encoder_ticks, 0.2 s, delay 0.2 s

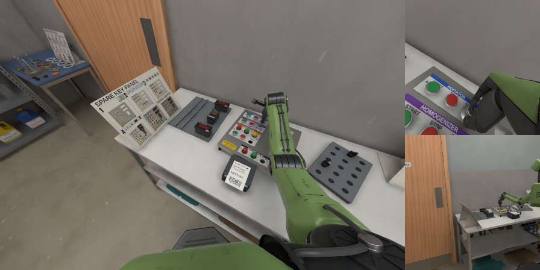R joints 43 24 66 -78 29, 661 -421 81, 0 0 -100, 75 -66 0, 11, tips 16 29 124, 15 67 125, 7 44 70, -10 42 62. Torso joints 729. Base. Camera 127 -8 620, 64 -7 -76, -10 -99 0
2536,2319,2798,1159,2383,11,16,29,124,15,67,125,7,44,70,-10,42,62,729,0,0,2048

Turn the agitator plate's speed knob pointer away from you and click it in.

2536,2319,2798,1159,2383,0,14,40,122,16,56,123,7,44,70,-10,42,62,729,0,0,2048
